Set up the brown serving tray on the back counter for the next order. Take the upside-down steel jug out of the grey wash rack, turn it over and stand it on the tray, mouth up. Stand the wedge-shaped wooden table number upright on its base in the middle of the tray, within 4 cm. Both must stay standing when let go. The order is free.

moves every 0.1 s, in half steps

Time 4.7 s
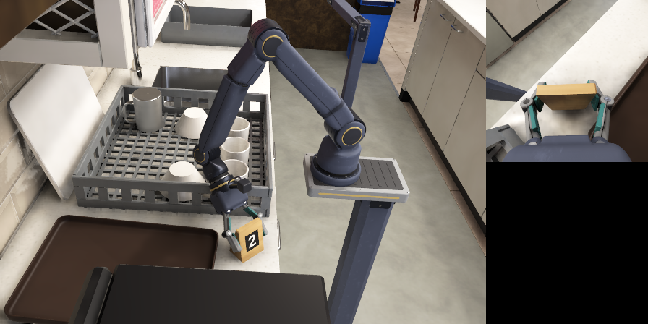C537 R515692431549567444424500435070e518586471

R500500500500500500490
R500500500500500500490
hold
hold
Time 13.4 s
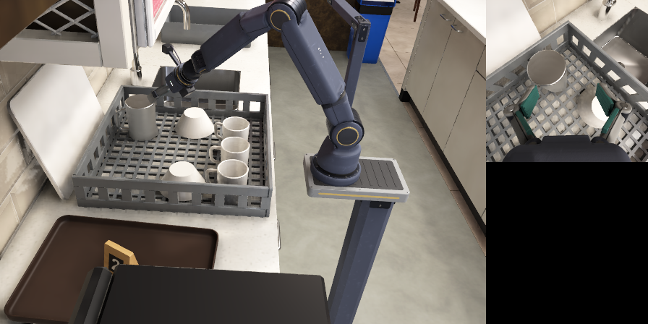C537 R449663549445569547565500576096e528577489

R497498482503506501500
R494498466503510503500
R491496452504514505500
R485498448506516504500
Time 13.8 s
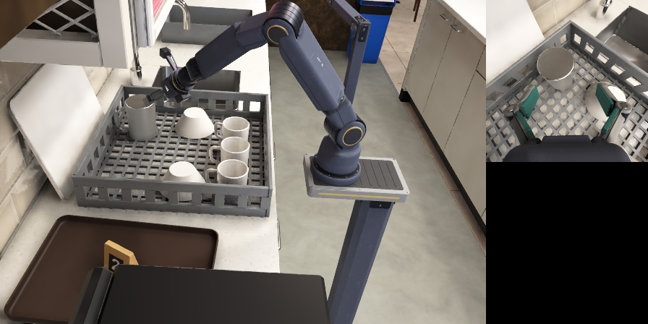C537 R448662542447567552570500571096e525579476

R482502451506516504500
R481506460504514505500
R485508474504510505500
R489508489503506501500
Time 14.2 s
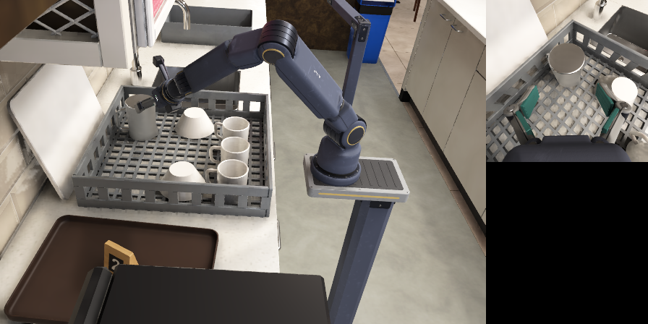C537 R444663533451563560578500563096e522585463

R494508500
R496506502500500500500
R498502501
R498500501
hold
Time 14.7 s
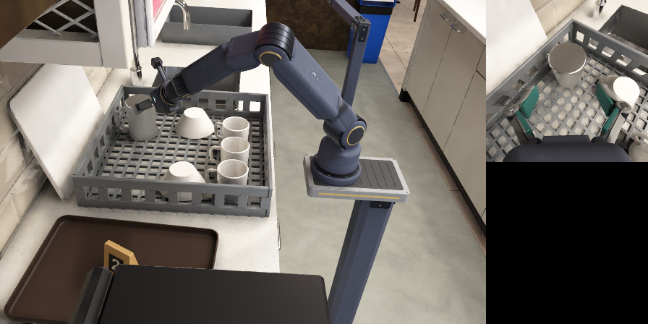C537 R443664534451563561578500562096e521586463

hold
hold
R496506506
R490512513
R481522523
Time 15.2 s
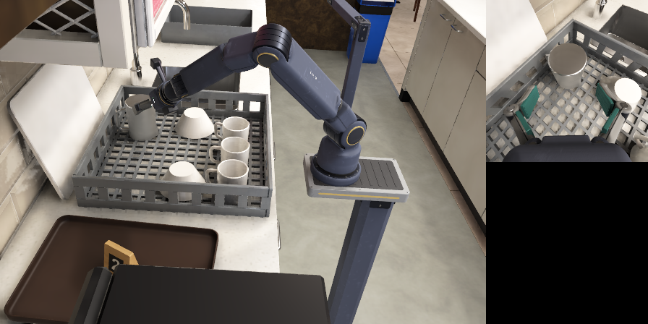C537 R442666535451563561578500562096e519587464

R475534532
R468542542
R463546546
R465544545
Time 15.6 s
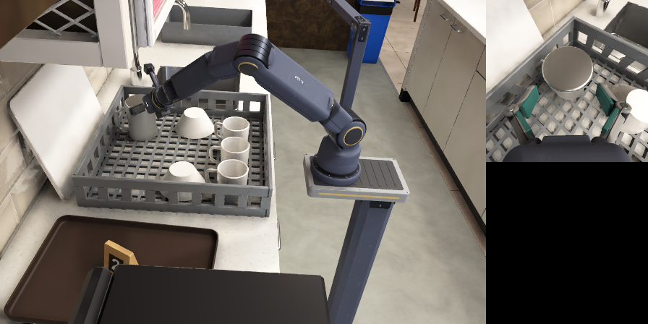C537 R435674544452563561578500562096e509596470

R469540539
R476532530
R481524523
R487516516
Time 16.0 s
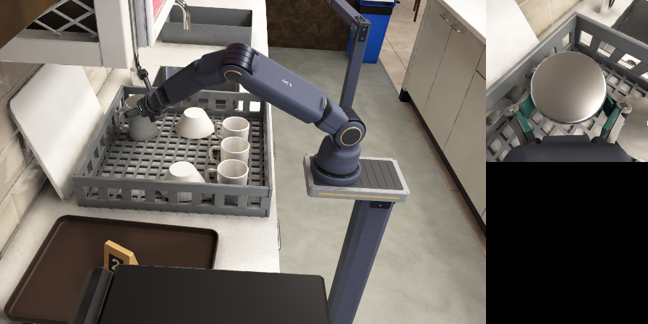C537 R429682551452563561578500562096e503603477

R493510509
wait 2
R500500500500500500460
R500500500500500500460
R500500500500500500460
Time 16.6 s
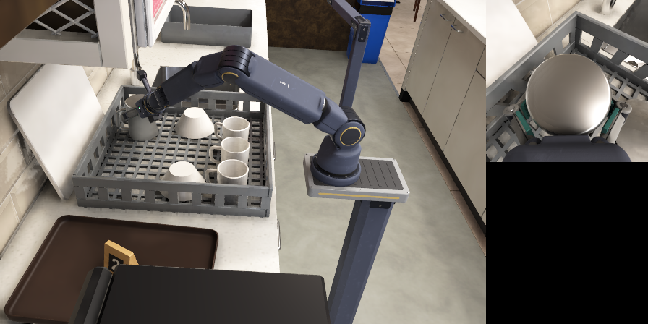C537 R428683552452563561578500562096e502604478

hold
hold
R500500500500500500460
R499500498500500500460
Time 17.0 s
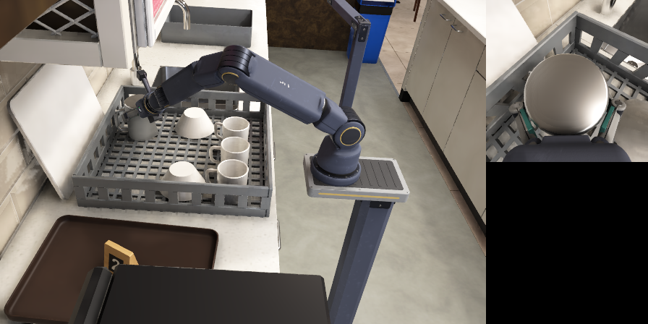C537 R428683552452563561578500562088e502604478

R500500500500500500490
R500500500500500500490
R500500500500500500490
hold
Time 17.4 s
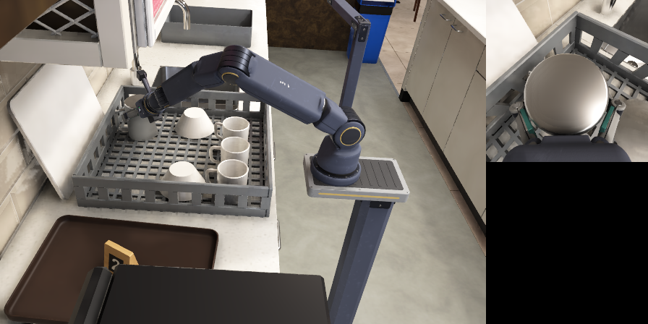C537 R428683552452563561578500562088e502604478

hold
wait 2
R503490501
R506478500
R513460499502498499500
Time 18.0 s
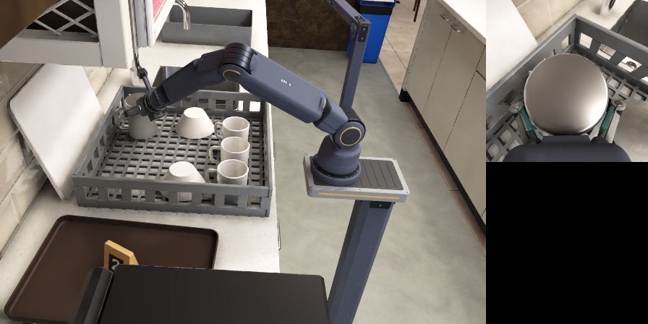C537 R429681552452563561578500562088e503602478

R518446497503496497500
R519436494505492491500
R520432491509486485500
R519434483513482479500
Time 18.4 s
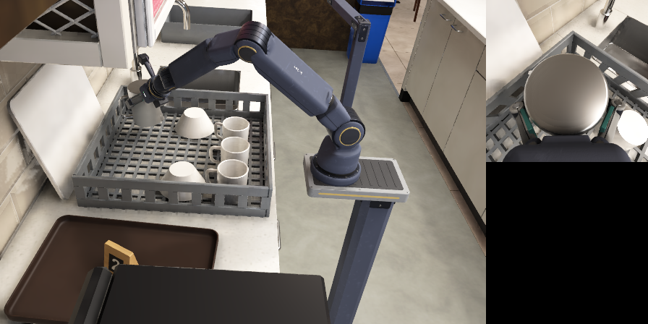C537 R432669551452563560575494566088e512590481

R518438475514480477500
R517444467516478476500
R518450460516476476500
R518456451515476474500
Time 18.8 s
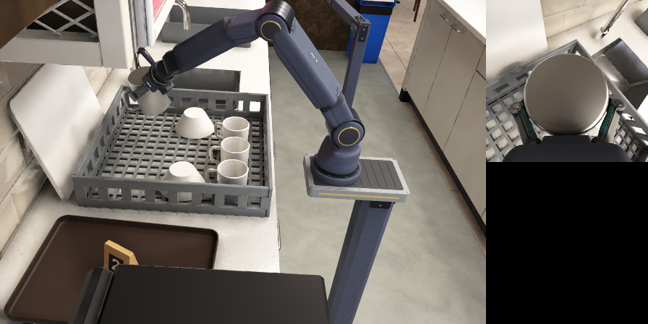C537 R437655544453565560558471576088e523580484

R519462447513476475500
R520468444513476475500
R518472440515474474500
R519476438516474476500
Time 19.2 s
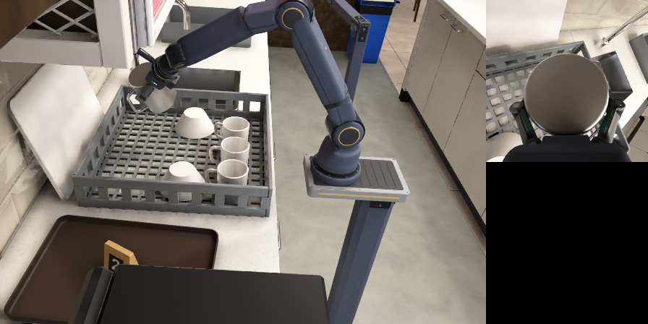C537 R441648533454567559538455581088e532574483

R519478438514476477500
R519482436513476475500
R519486436513476475500
R518490434514474477500
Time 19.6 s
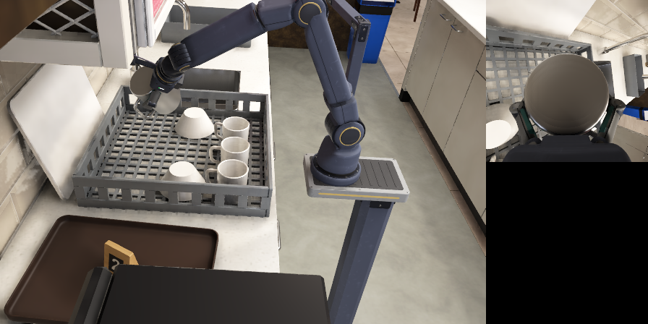C537 R446643517456568558510439579088e539571481

R518492434514474477500
R517494432513474475500
R517494432513474475500
R517496432514474477500
